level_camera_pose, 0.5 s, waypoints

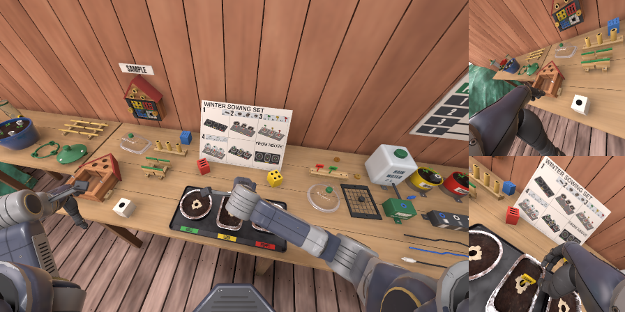R 12 603 324, -6 100 3, 16 -2 99, 22, tips 15 28 124, 23 65 126, 6 65 125, -10 40 66, -22 39 59. L -478 536 250, 0 100 0, 57 0 -82, 96, tips 15 20 119, 21 -112 121, 4 -114 121, -13 -115 117, -29 -112 97. Base. Head 0 49. Camera 1548, 0 75 66, 100 0 0
R503651331494600503516498599022t500500500i500500500m500500500r500500500l500500500 L380634313500600500557500418096t500500500i500500500m500500500r500500500l500500500 B500500500 E500500

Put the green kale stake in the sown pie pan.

R549650349496600502518499598022l501500499 L381634313500600500557500418096i501496497l500499500
